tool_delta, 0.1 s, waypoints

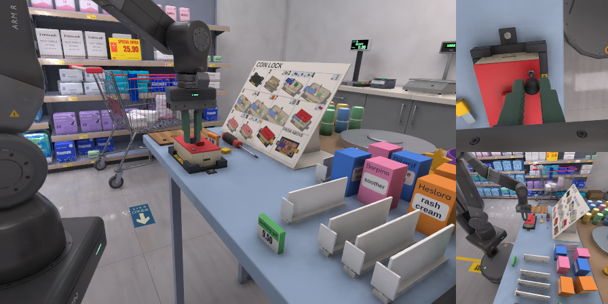R -84 185 628, 0 100 0, -88 0 -47, 16. Base. Camera 266, 1 33 94, 100 -3 0

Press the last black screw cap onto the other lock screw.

R499501500500500501484 B500500500
